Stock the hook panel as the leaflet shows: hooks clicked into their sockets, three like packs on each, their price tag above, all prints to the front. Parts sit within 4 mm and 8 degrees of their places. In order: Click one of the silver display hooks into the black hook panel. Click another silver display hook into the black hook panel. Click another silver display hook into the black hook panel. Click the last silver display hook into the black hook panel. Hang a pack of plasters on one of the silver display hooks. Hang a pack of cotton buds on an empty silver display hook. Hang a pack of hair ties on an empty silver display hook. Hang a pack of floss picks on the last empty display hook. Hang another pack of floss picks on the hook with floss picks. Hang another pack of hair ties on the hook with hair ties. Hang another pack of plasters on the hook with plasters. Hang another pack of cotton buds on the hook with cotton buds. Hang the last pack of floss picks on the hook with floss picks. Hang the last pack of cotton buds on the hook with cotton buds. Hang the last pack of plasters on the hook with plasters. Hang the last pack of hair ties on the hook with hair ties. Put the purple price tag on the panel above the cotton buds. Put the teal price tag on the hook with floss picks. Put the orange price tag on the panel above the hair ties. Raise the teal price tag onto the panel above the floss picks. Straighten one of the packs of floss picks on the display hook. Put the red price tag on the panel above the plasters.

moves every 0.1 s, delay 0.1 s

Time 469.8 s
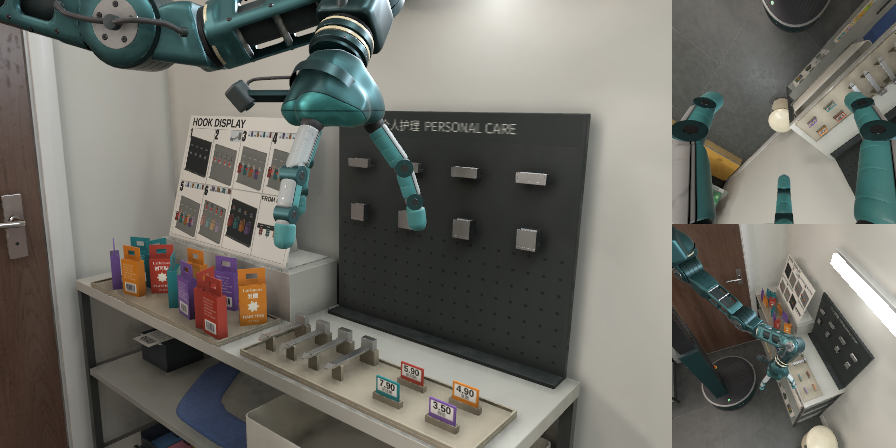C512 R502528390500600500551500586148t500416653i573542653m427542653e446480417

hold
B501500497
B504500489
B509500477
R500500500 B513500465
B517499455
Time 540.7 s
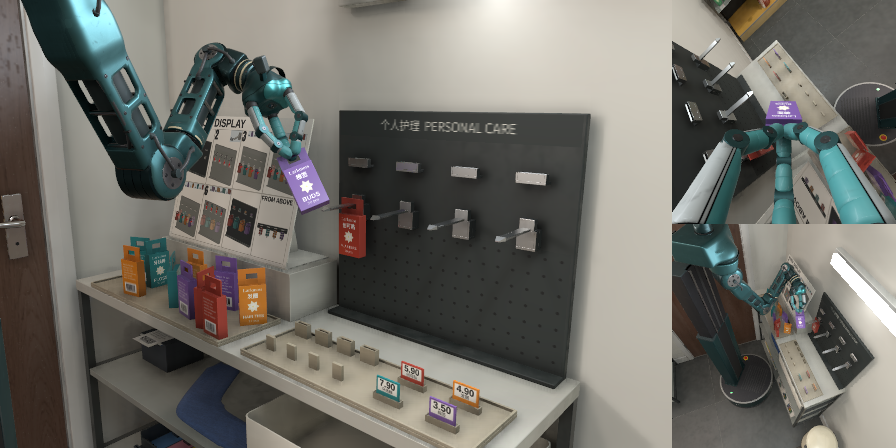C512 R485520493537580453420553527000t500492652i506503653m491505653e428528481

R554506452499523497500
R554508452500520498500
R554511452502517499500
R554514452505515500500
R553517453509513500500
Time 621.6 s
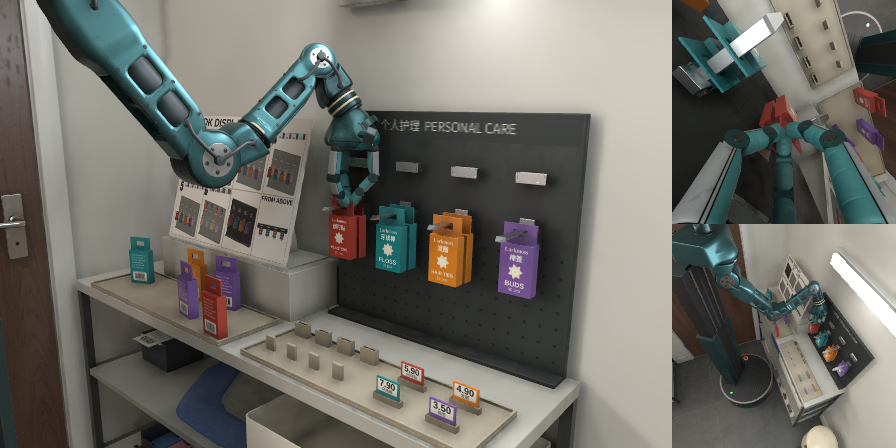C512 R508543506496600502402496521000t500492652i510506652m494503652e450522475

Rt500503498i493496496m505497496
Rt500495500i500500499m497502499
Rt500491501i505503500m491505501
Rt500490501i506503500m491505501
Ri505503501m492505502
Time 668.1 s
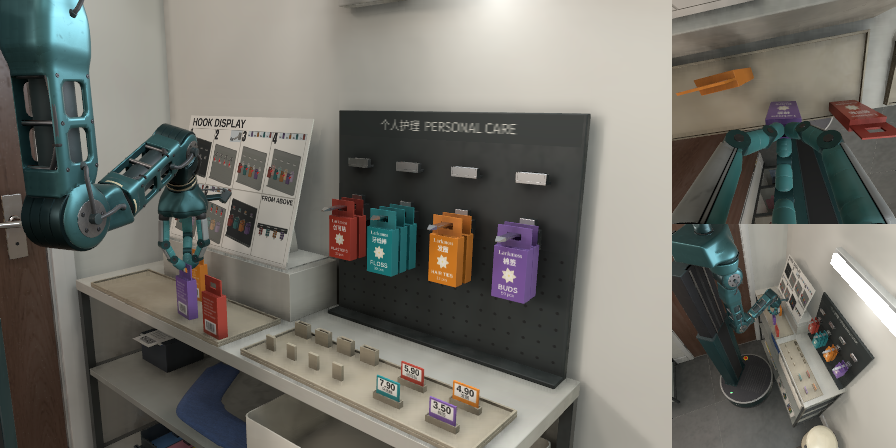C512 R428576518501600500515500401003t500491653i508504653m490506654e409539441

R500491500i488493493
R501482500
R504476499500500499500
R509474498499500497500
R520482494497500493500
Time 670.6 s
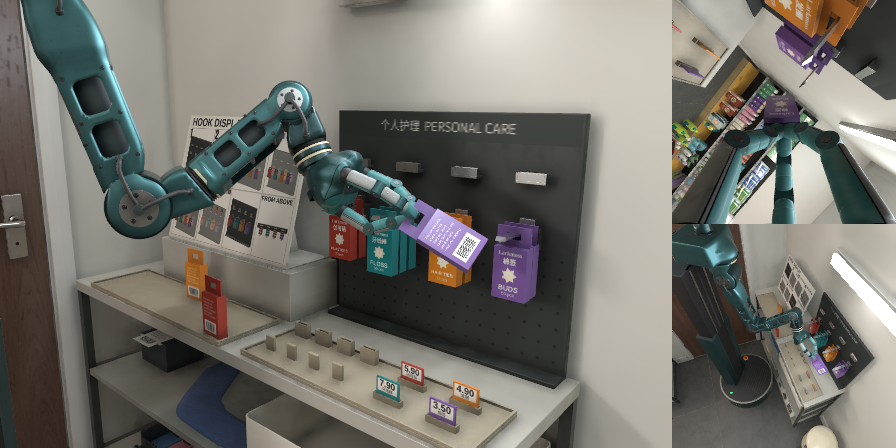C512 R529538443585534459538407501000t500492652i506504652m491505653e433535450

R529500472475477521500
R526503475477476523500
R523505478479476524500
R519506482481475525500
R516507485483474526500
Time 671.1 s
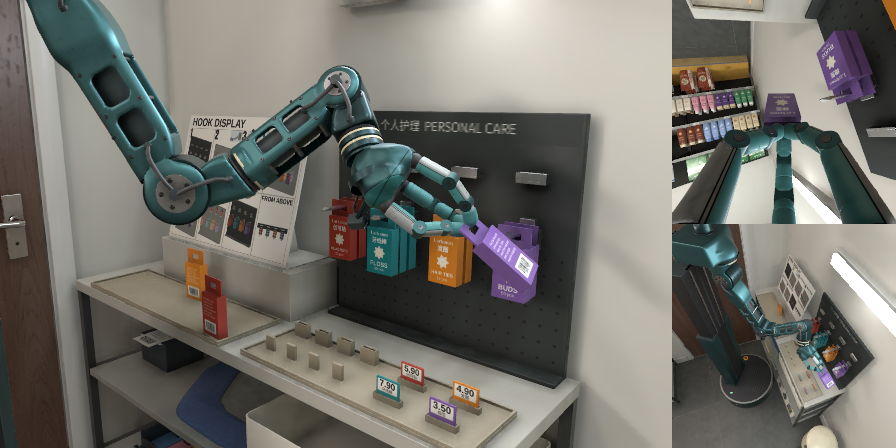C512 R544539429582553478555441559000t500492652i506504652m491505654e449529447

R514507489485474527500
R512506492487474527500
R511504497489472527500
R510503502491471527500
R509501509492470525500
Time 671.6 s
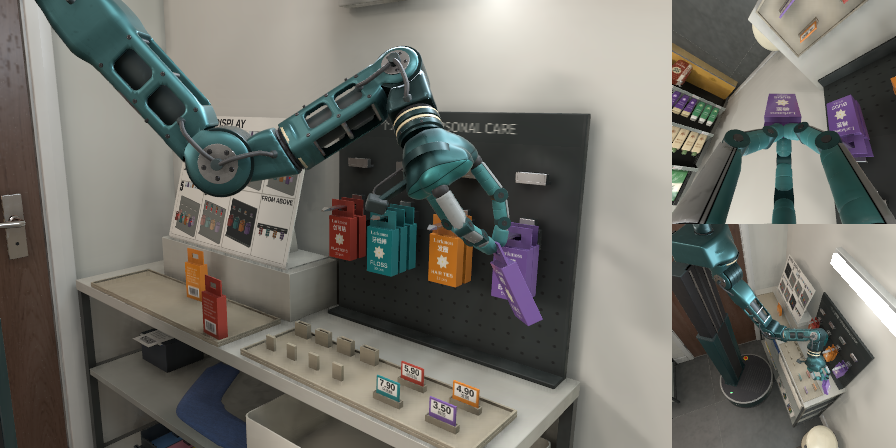C512 R551543424554584494534484593000t500492652i506504652m491505654e466518443

R509499515494469524500
R508498522496470522500
R507497526497473519500
R505498524498479514500
R503498518499485509500
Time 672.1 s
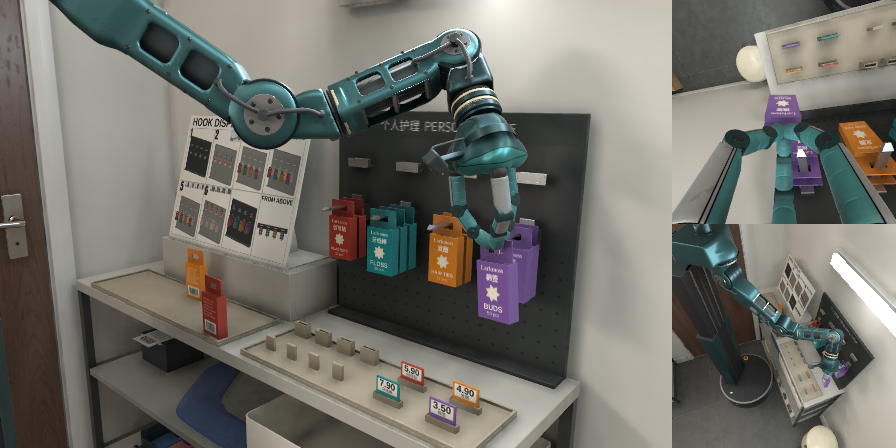C512 R554543433513599503483499599000t500492652i506504652m491505654e480502446

R501499511500491505500
hold
R500499500
hold
hold
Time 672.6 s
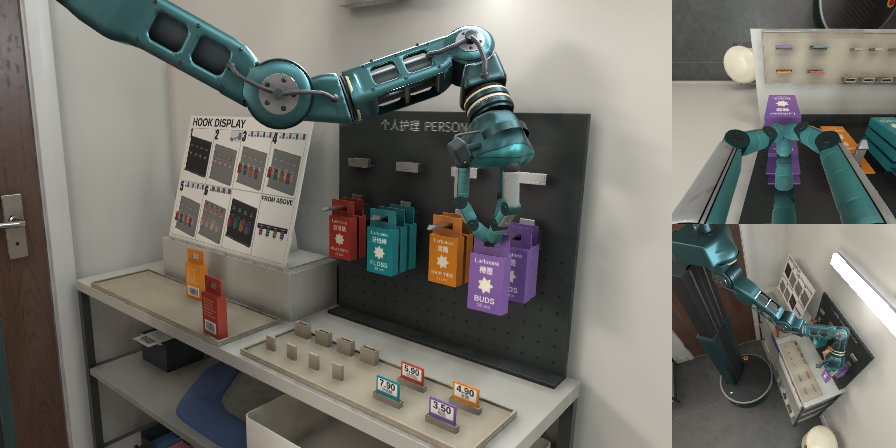C512 R555543438503600504469498595000t500492652i506504652m491505654e483498448

hold
R501500502501500500500
R503500504
R506500507503499499500
R508500510504499499500
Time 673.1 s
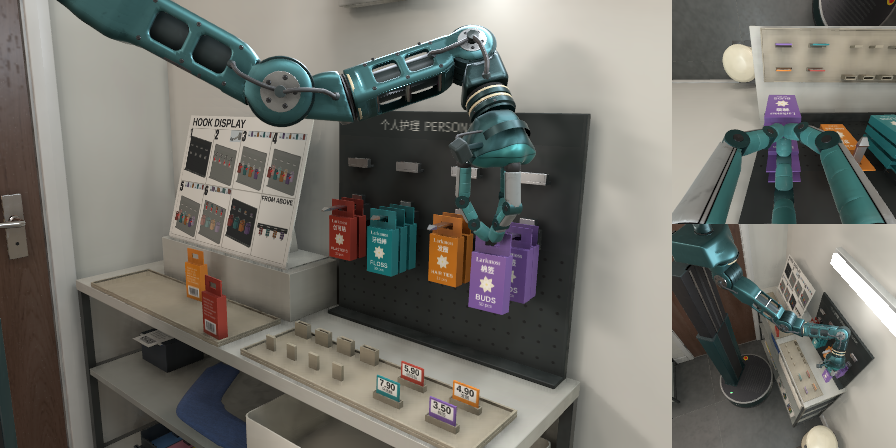C512 R556543439503600505469496595000t500492652i506504652m491505654e484497448

R510499512
R510497513501499499500
R510499512502499498500
R508501509502500498500
R505501505502501498500
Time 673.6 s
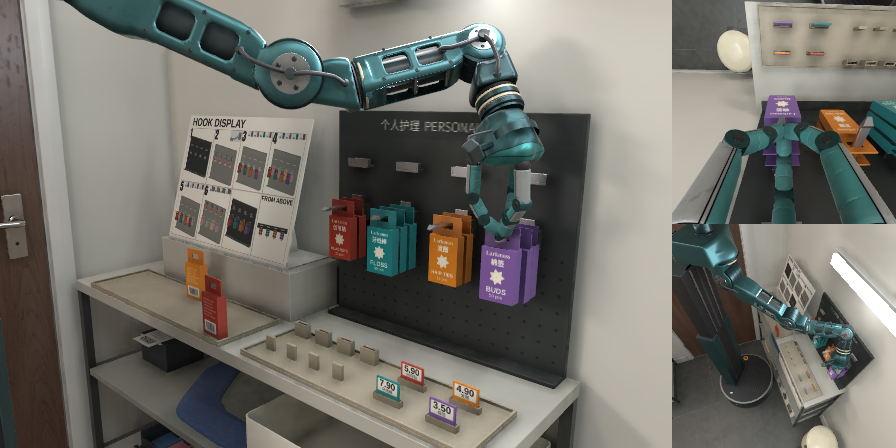C512 R561542445506599510467493594000t500492652i506504652m491505653e486491450

R502500502
R501499500501500499500
hold
hold
hold
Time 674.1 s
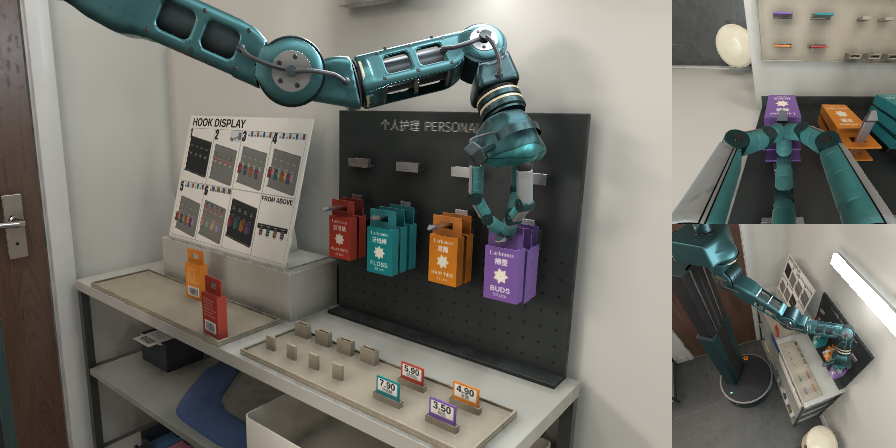C512 R562542446507599511467491594000t500492652i506504652m491505653e487490450

R500501500
R501501500
hold
Rt500507496m514492492
Rt500503497i494496495m510495494
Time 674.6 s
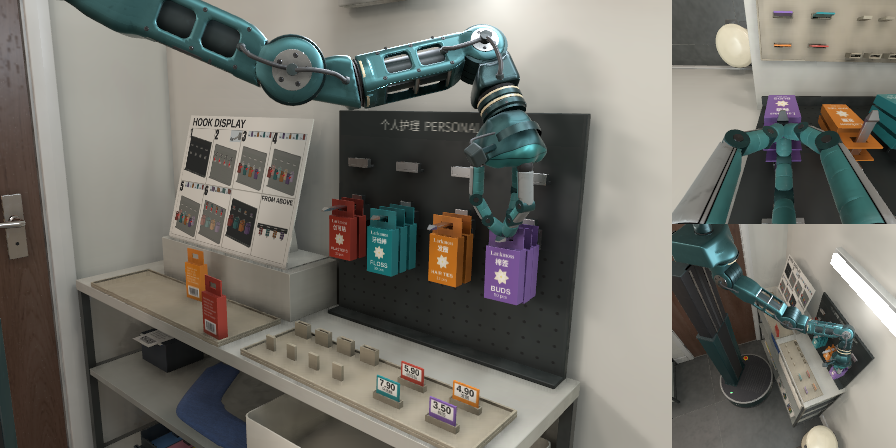C512 R562543446507599512467491594000t500492652i506504652m491505653e487490450

Rt500496499i503501498m501500497
Rt500491501i509505500m495503499
Rt500490501i509505501m494504499
Rt500492502i509505502m494504500
Rt500497500i504502501m497502500
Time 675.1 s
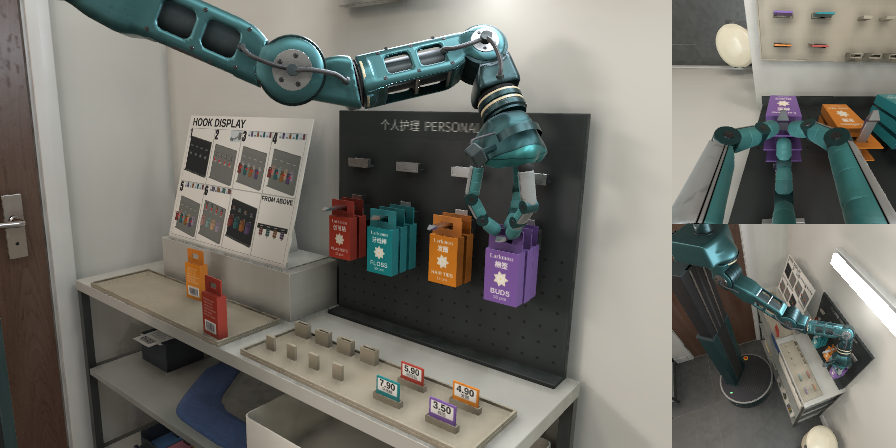C512 R562543446507599511467491594016t500483652i514508652m486508652e487490450

Rt500501500i501500500
Rt500501500
R499500499
hold
R499498499
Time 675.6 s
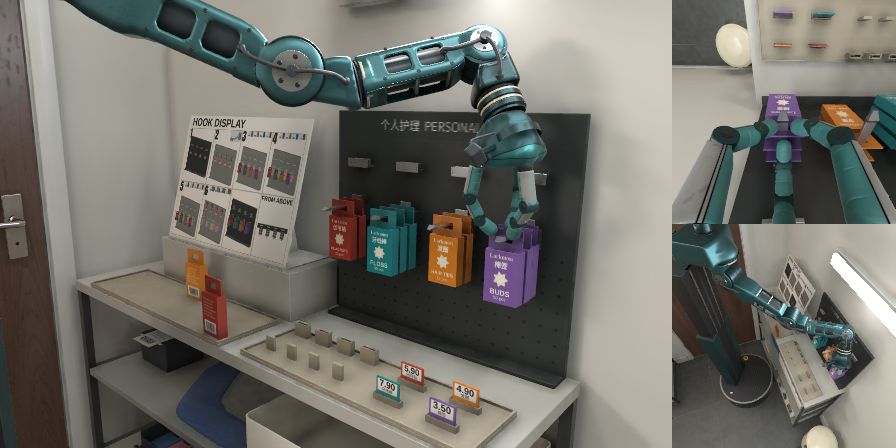C512 R562543446507599511467492594020t500482653i516509652m484509652e487490450

R500496499
R500492497502503498500
R501489496504507495500t500498500i502501500m498501500
R500491493507513491500
R499494491511518488500t500498500
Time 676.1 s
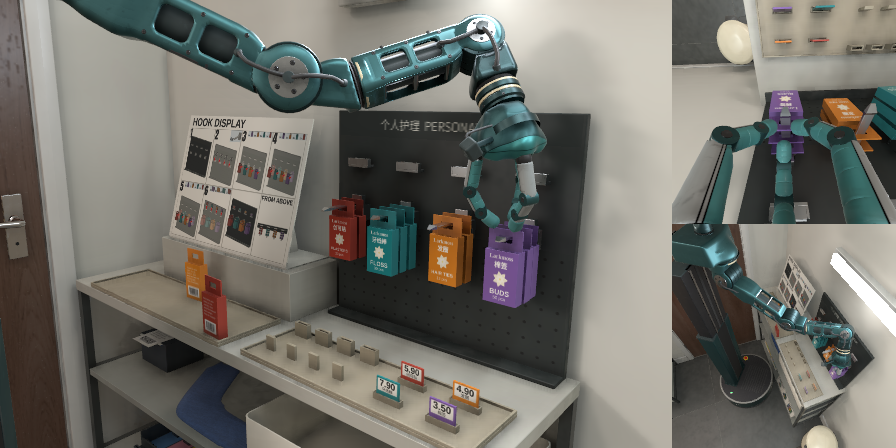C512 R563539445513598515474489596022t500481653i516510652m483510652e486492449

R497497491516523485500
R495497494520526483500
R492497498523527483500
R490497501525527485500
R487497503526527487500
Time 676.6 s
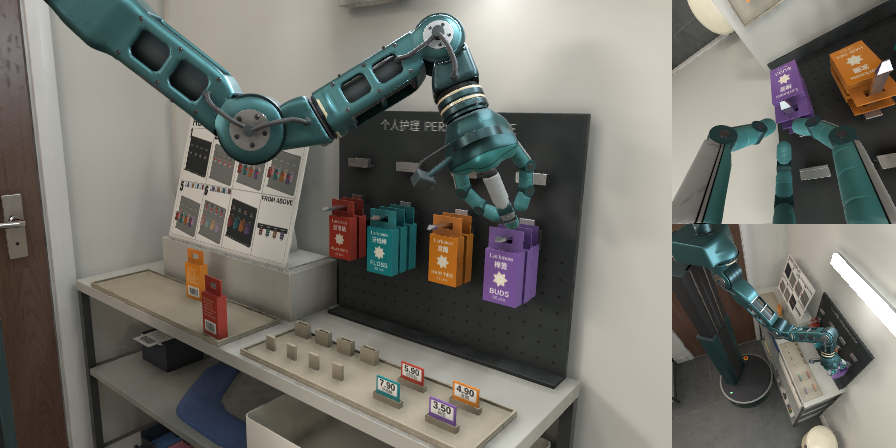C512 R561537442551580531510459590024t500480653i518510652m482510652e475509442

R485496506528527489500
R481497507529526491500
R478499508530526494500
R476501509531526498500
R474503510531525501500
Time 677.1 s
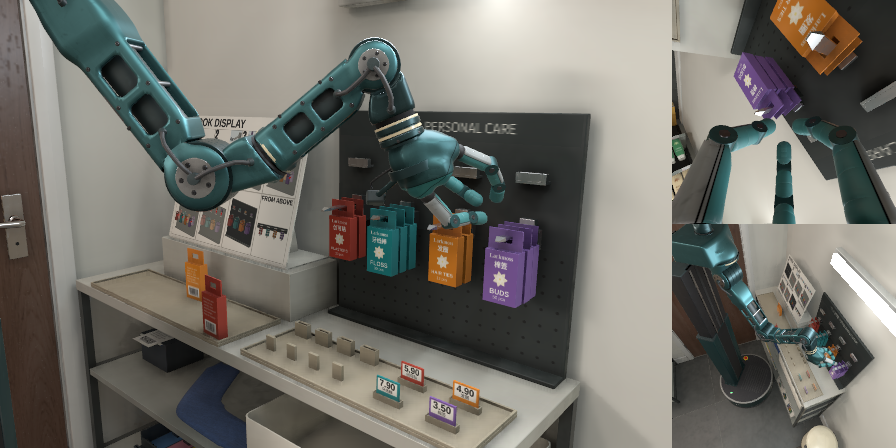C512 R552534446579552533535418545024t500480653i518510652m482510652e458524440

R470506512531524504500
R468510514531524507500
R465513516531524511500
R463516518530523514500
R459520520529521518500
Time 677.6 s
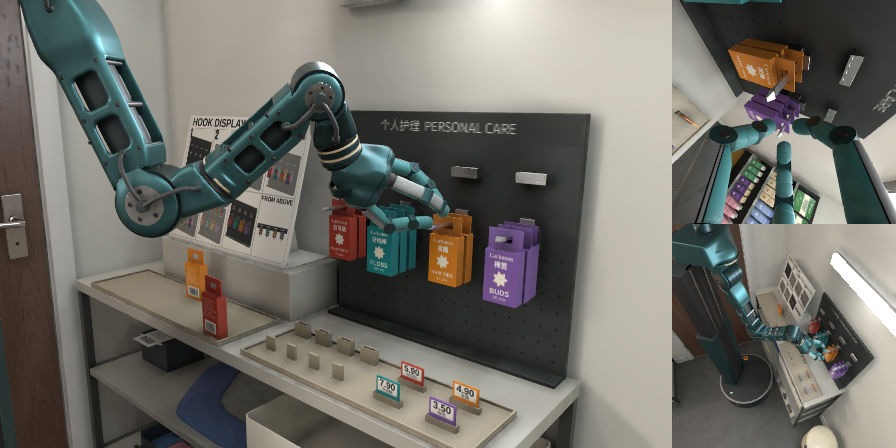C512 R535539453586547521551418475024t500480653i518510652m482510652e441533441

R456522522528520521500
R453523525525519524500
R450524527523518527500
R447525529521516529500
R445524529518515530500
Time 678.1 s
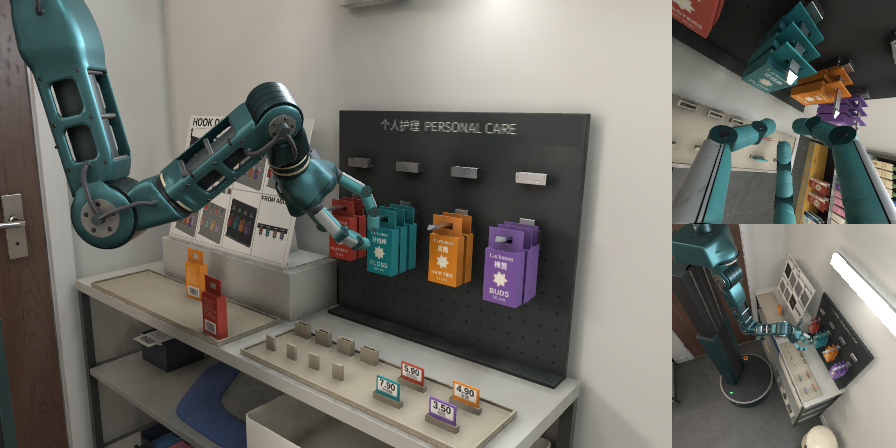C512 R509552466567571519557466425024t500480653i518510652m482510652e425538443

R443522529514513532500
R442520528511511532500
R442517527508510532500
R441516526505509533500
R442515523501508532500
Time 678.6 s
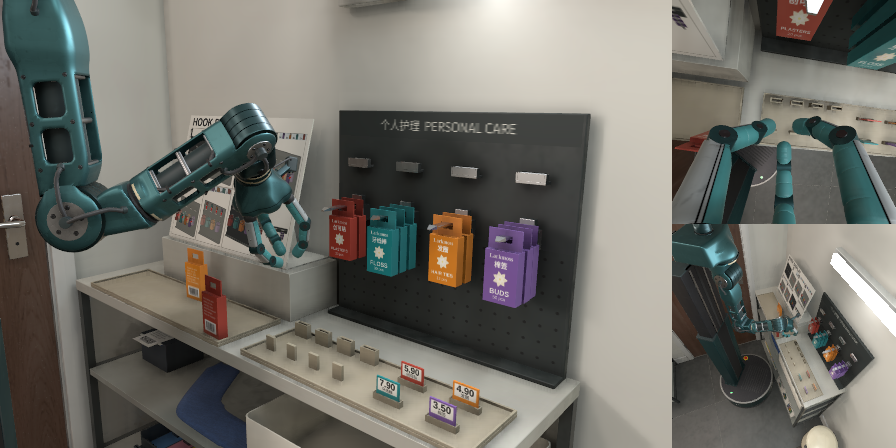C512 R477563482524594526543514411024t500480653i518510652m482510652e412539443

R445514520498507530500
R454513515495505524500
R466511511494503517500
R480507506495501511500
R491504503
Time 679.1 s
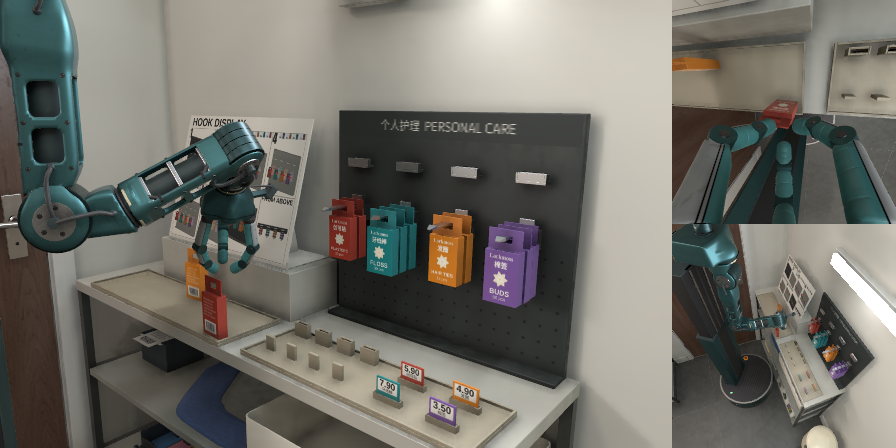C512 R451569490484597519526523406024t500480653i518510652m482510652e406539442

R497501501499500502500
hold
hold
hold
R500504500501501499500
R500508501
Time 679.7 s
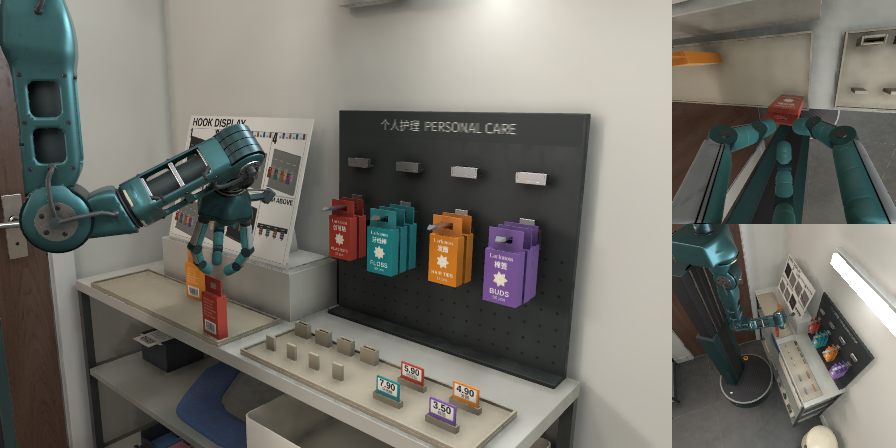C512 R450570490481597517525522406024t500480653i518510652m482510652e406539442

R499514502500501499500
R498517503
R498512503
R499506502
hold
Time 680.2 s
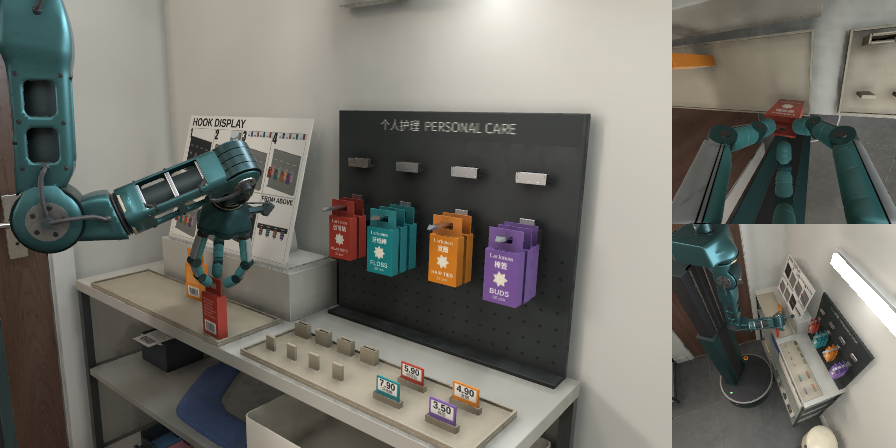C512 R449576492482597518524522405024t500480653i518510652m482510652e404539441

hold
Rt500503500i498499500m502499500
Rt500506500i496498500m504498500
hold
Rt500506500i496497500m504498500
Rt500506500i496497500m504498500
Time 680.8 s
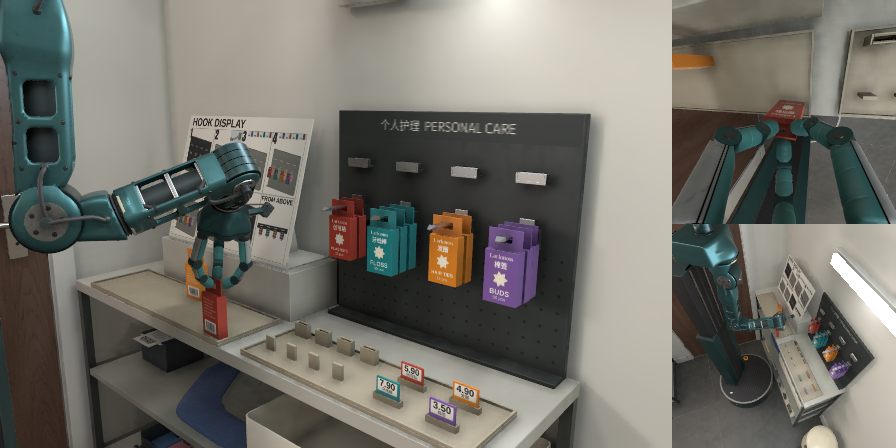C512 R449577492483597518524522405017t500485653i515509652m485509652e403539441

Rt500506500i496497500m504498500
Rt500506500i495497500m504498500
Rt500506500i495497500m504498500
Ri495497500m501500500
Rt500500499i495497499
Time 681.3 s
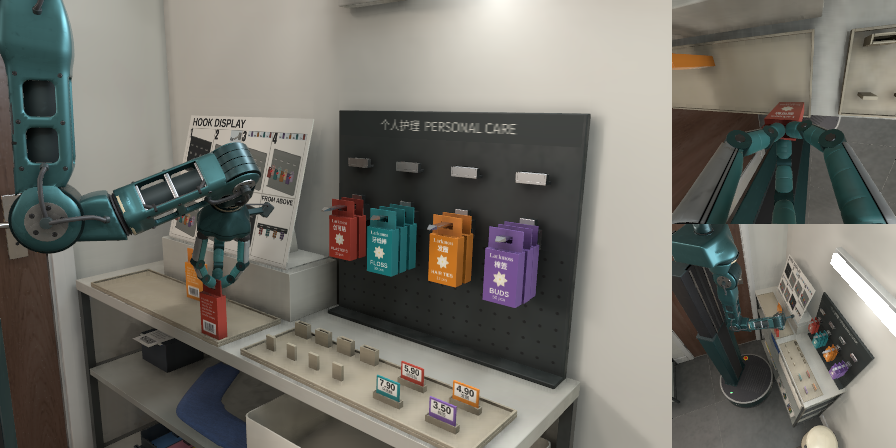C512 R449577492482597518524522405004t500493653i509505653m489506653e403539441

Rt500505497i495497497m506497497
Rt500508496i492495494m510494495
Rt500511495i489493492m513492493
R500499500
R500491500
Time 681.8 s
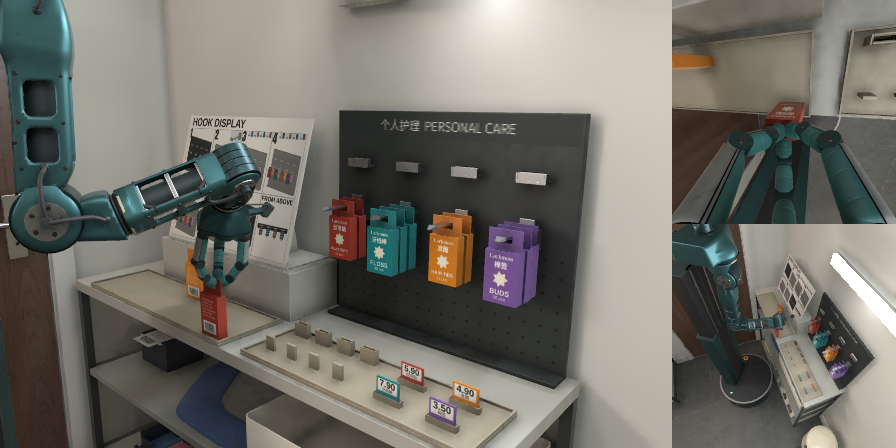C512 R449577492482597518524522405001t500494653i507504652m490506653e403539441

R500481500500500499500
R500475500500499497500
R501475500500496495500
R503486500499490490500
R505498501499485485500
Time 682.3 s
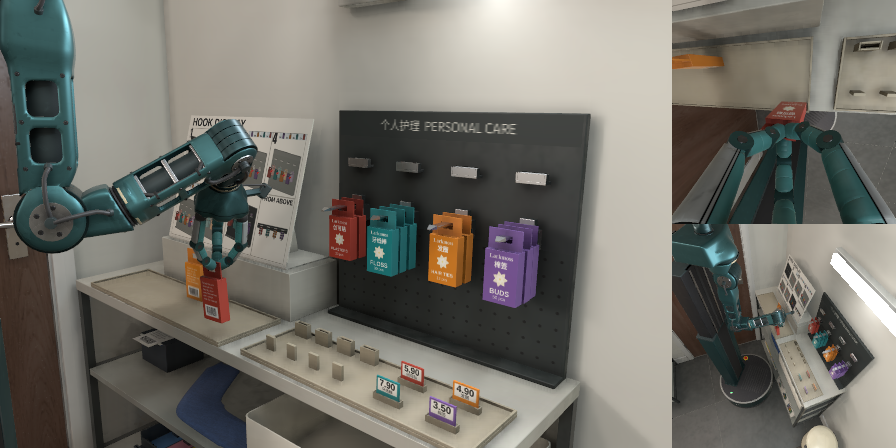C512 R449567492486597518527521406000t500494653i507504652m490506653e405539441

R507503502499479478500
R511503502498474473500
R514501501497472470500
R516498501496472470500
R517495501494471471500
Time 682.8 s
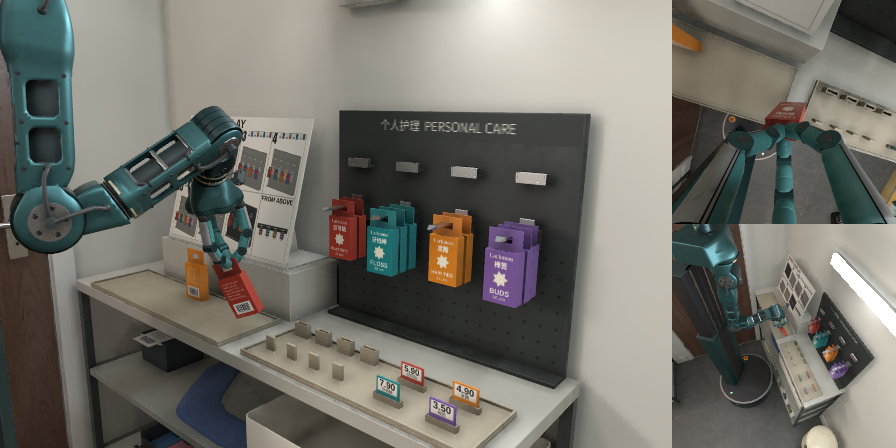C512 R455568492522596516566498425000t500494653i507504652m490506653e403538439

R518493502493470471500
R518492503492470472500
R516490503490470473500
R514489502488469474500
R512489501487469475500
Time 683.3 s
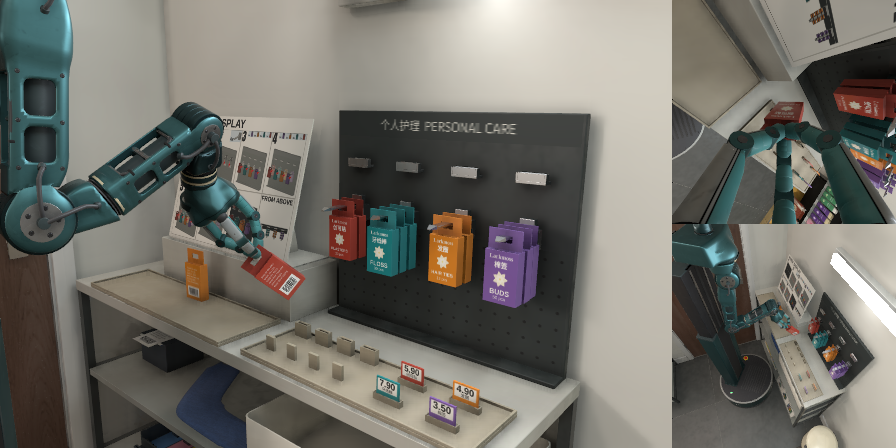C512 R466563494557578526582449472000t500494653i507504652m490506653e401538436

R510490501485469477500
R509491501482469478500
R507493500480469480500
R505495498478469482500
R503497496476470483500
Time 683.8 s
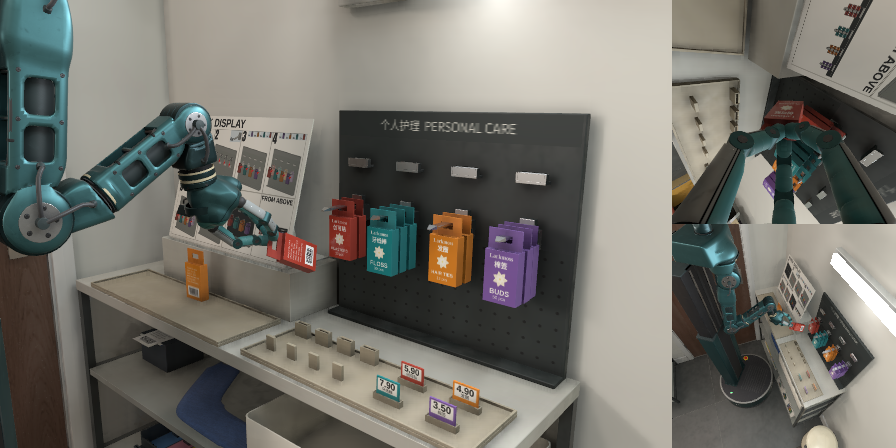C512 R471558494566561543552421533000t500494653i507504652m490506653e400538434

R502499495474470485500
R501501492472471488500
R500502491470472490500
R500503489469473492500
R500504488468474494500
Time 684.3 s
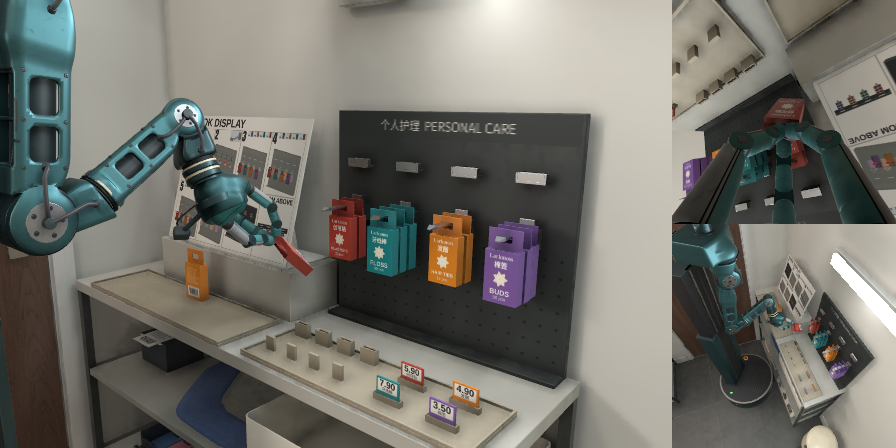C512 R472558491557568546500444583000t500494653i507504652m490506653e402538433

R499505488467475496500
R498505490466475497500
R497505495466475499500
R495505503467474501500
R491507518470473503500
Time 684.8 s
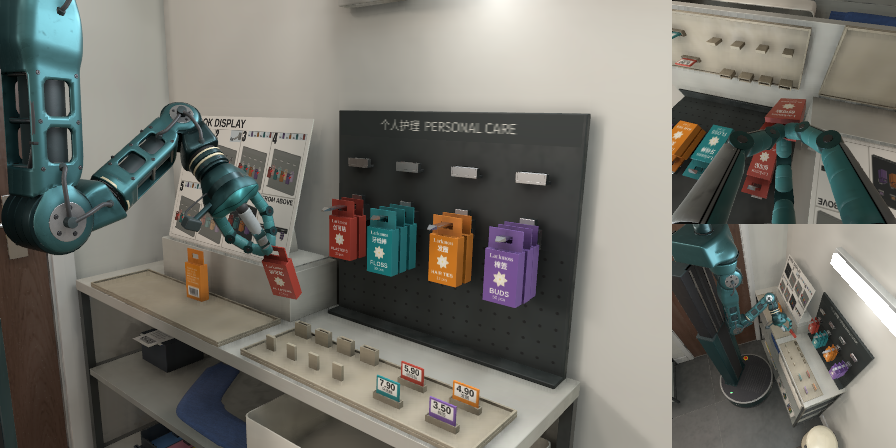C512 R471561485544587522454501589000t500494653i507504652m490506653e406539437

R486510533475472505500
R480513545484473506500
R476515550492477507500
R478513542497483506500
R482509529500489505500
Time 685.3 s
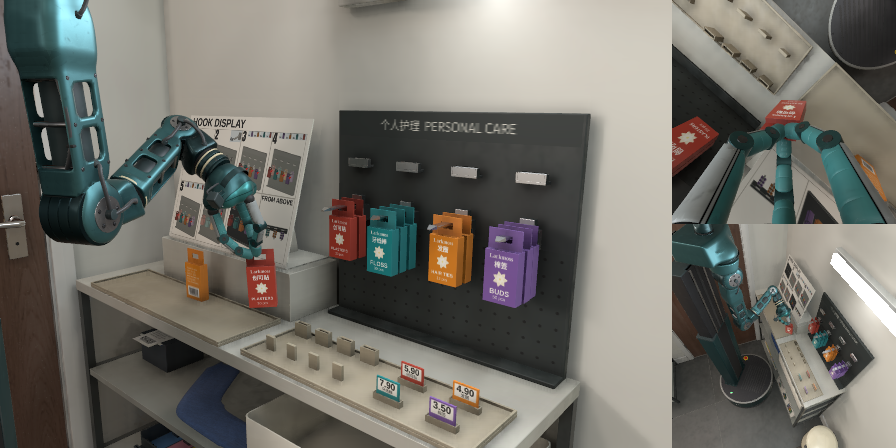C512 R462567502531595505418524552000t500494653i507504652m490506653e412539449

R489507515501494504500
R496506506
R500507502
R500510500501500500500
R500512500
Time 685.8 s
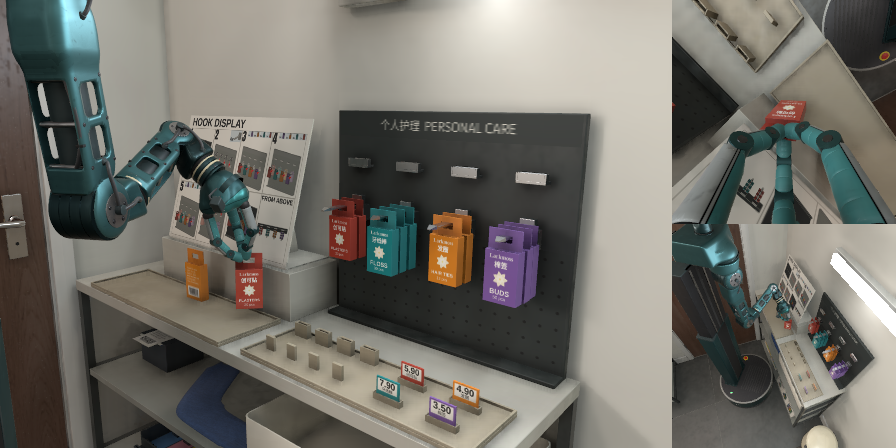C512 R457571511526596507412520542000t500494653i507504652m490506653e412538453

R500511500
R500509499
R500507499
R500504500
R500502500t500507496i492495495m509495495
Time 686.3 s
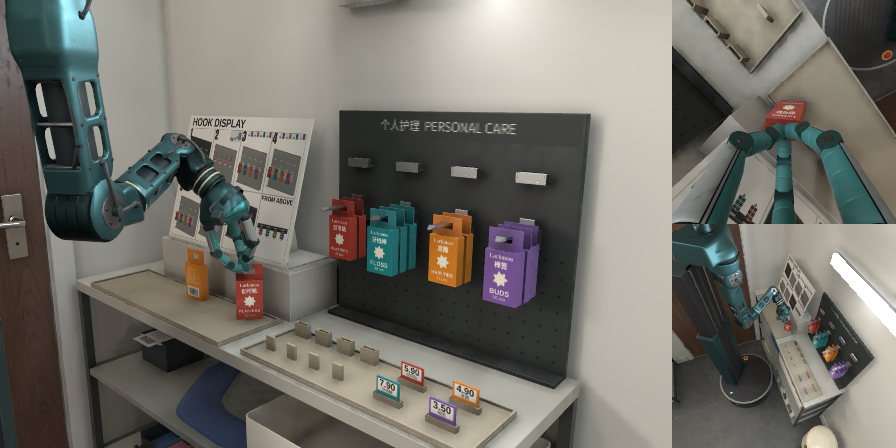C512 R457576511526596508412520542000t500494653i507504652m490506653e412538451

Rt500503499i497498499m503498499
Rt500499500i501500500m499500500
Rt500499500i501501500m499501500
Rt500498499i502501499m499501499
Rt500498499i502501499m498501499
